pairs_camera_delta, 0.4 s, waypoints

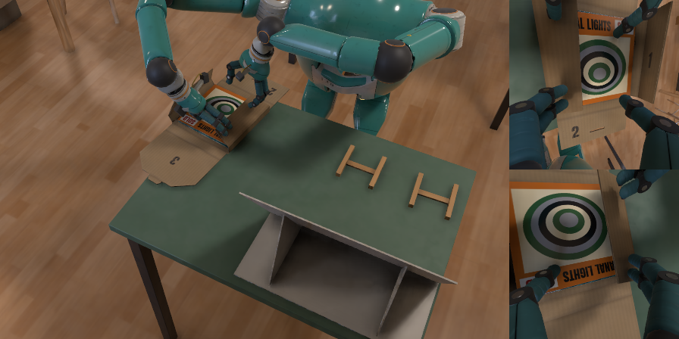R -118 -129 1435, 45 44 77, 71 34 -61, 99, tips 0 -59 145, 12 57 147, -12 58 146. L -35 -220 1457, -32 49 81, -73 -67 12, 75, tips 0 46 146, 12 -46 146, -12 -46 146. Base. Camera 1075, 0 -63 -78

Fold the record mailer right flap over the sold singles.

R: position x=+0 y=+3 z=+5 rotation rx=-0.5 ry=+1.0 rz=-0.5 grip=-1 thumb thumb_x=+0 thumb_y=+1 thumb_z=+1 index index_x=+0 index_y=+0 index_z=+1 middle middle_x=+0 middle_y=+1 middle_z=+0 | L: position x=-16 y=+12 z=+25 rotation rx=+6.0 ry=-2.2 rz=+2.3 grip=-2 thumb thumb_x=+0 thumb_y=-1 thumb_z=+0 index index_x=+0 index_y=+2 index_z=+0 middle middle_x=+0 middle_y=+1 middle_z=+0 | base forward=+0 left=+0 turn_left=+0.0
